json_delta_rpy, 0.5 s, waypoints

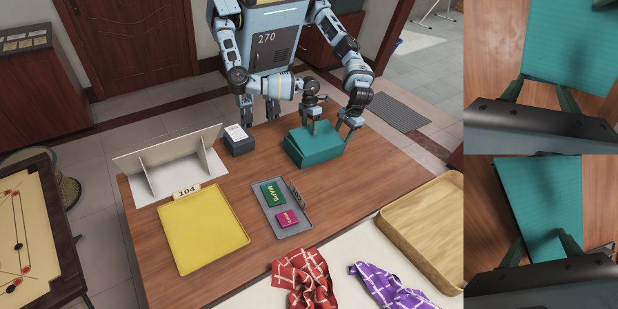R 517 -37 112, 30 0 -95, 95 -2 30, 68. L 595 92 95, 0 -11 -99, -100 1 0, 64. Base. Camera 1210 -723 916, -63 26 -73, 40 92 -2

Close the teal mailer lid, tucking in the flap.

{"right": {"position": {"x": 14.7, "y": -0.7, "z": 28.9}, "rotation": {"roll": 0.3, "pitch": 6.7, "yaw": 0.2}, "grip": 0.61}, "left": {"position": {"x": -2.9, "y": -4.1, "z": -12.9}, "rotation": {"roll": -0.2, "pitch": 0.5, "yaw": -0.3}}, "base": {"forward": 0.0, "left": -0.1, "turn_left": 0.0}}
